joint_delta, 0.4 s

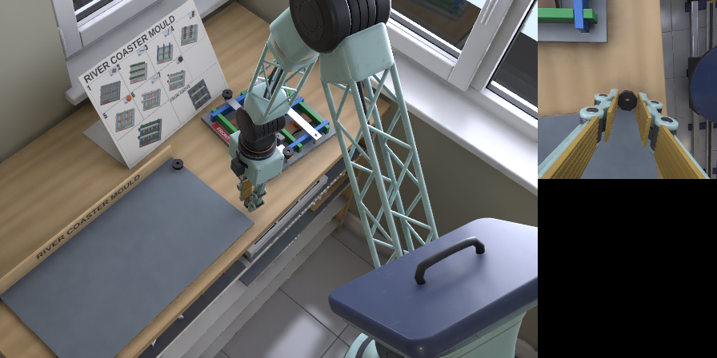R joints 16 37 129 0 14 89, 590 -165 860, 1 0 -100, -97 26 -1, 28. Torso joints 121. Camera 72 567 2289, 30 -47 -83, -76 -65 9

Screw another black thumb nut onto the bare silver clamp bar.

R561460458507588458473
